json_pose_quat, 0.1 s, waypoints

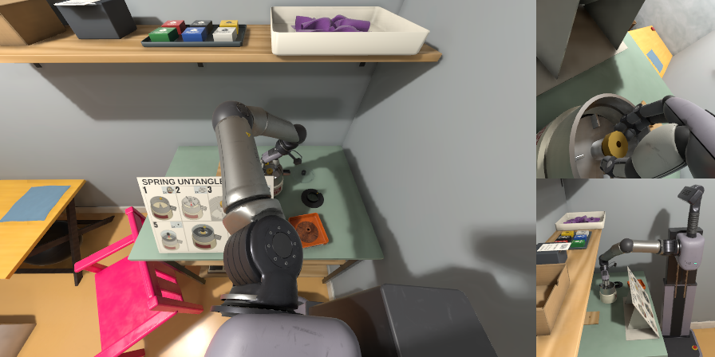R 85 -576 117, 0 0 -100, 99 12 0, 27, tips 11 19 104, 20 58 105, 5 60 105, -8 36 46. Base. Head -86 52. Camera 54 -79 693, 5 -62 -78, -100 -7 0
{"arm": {"position": [0.085, -0.576, 0.117], "rotation": [0.002, -0.663, -0.748, 0.001], "gripper": 0.027, "thumb": [0.011, 0.019, 0.104], "index": [0.020, 0.058, 0.105], "middle": [0.005, 0.060, 0.105], "ring": [-0.008, 0.036, 0.046]}, "base": [0.000, 0.000, 0.000], "head": [-1.497, 0.900]}

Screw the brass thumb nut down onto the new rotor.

{"arm": {"position": [0.085, -0.575, 0.117], "rotation": [0.005, -0.395, -0.918, -0.002], "gripper": 0.030, "thumb": [0.011, 0.018, 0.105], "index": [0.020, 0.060, 0.105], "middle": [0.005, 0.061, 0.105], "ring": [-0.008, 0.035, 0.047]}, "head": [-1.487, 0.898]}
